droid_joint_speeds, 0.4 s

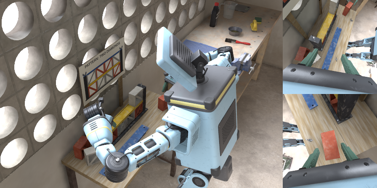R joints 58 83 -66 117 -83 54 -49, 361 -341 119, 12 45 -89, 97 -26 0, 71. L joints 101 77 -79 116 -63 72 -43, 401 282 313, 10 -56 -82, -99 -16 0, 76. Torso joints 494. Base. Camera -373 1205 1453, 41 -67 -62, -85 -53 1

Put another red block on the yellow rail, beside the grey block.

[-0.03, -0.16, -0.12, -0.08, -0.17, -0.11, 0.08, 0.36, 0.00, 0.00, 0.00, 0.00, 0.00, 0.00, 0.00, 0.31, 0.000, 0.000, 0.000, 0.000]
